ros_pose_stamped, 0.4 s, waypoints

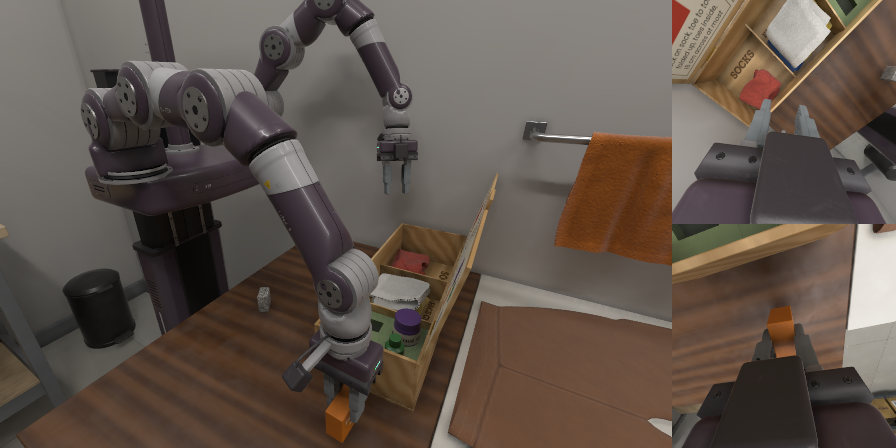R 568 -238 83, 1 0 -100, 100 -4 1, 30. L 460 238 274, 13 -17 -98, -82 -57 -1, 37. Base. Camera 723 -531 532, -46 79 -41, 87 50 -1
right_pose: {position: {x: 0.5678, y: -0.2377, z: 0.0834}, orientation: {x: 0.722, y: 0.692, z: 0.002, w: 0.002}}
right_gripper: {position: 0.0298}
left_pose: {position: {x: 0.4602, y: 0.2381, z: 0.2739}, orientation: {x: 0.881, y: -0.460, z: 0.095, w: 0.046}}
left_gripper: {position: 0.0368}
base: {forward: 0.0000, left: 0.0000, turn_left: 0.000}

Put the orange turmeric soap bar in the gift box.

right_pose: {position: {x: 0.5594, y: -0.2267, z: 0.1548}, orientation: {x: 0.797, y: 0.604, z: 0.003, w: 0.004}}
right_gripper: {position: 0.0270}
left_pose: {position: {x: 0.4602, y: 0.2382, z: 0.2739}, orientation: {x: 0.881, y: -0.460, z: 0.096, w: 0.047}}
